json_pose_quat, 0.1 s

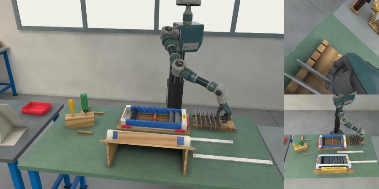R 585 61 43, -12 -32 -94, 35 87 -35, 0, tips 15 32 124, 21 44 118, 5 44 115, -12 68 121, -28 70 109. Base. Camera 1860 -832 926, -87 23 -43, 25 97 0
{"arm": {"position": [0.585, 0.061, 0.043], "rotation": [0.031, -0.185, -0.967, 0.173], "gripper": 0.000, "thumb": [0.015, 0.032, 0.124], "index": [0.021, 0.044, 0.118], "middle": [0.005, 0.044, 0.115], "ring": [-0.012, 0.068, 0.121], "little": [-0.028, 0.070, 0.109]}, "base": [0.000, 0.000, 0.000]}

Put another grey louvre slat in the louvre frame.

{"arm": {"position": [0.585, 0.060, 0.056], "rotation": [0.031, -0.187, -0.967, 0.173], "thumb": [0.017, 0.051, 0.117], "index": [0.020, 0.040, 0.116], "middle": [0.006, 0.035, 0.107], "ring": [-0.012, 0.068, 0.122]}}
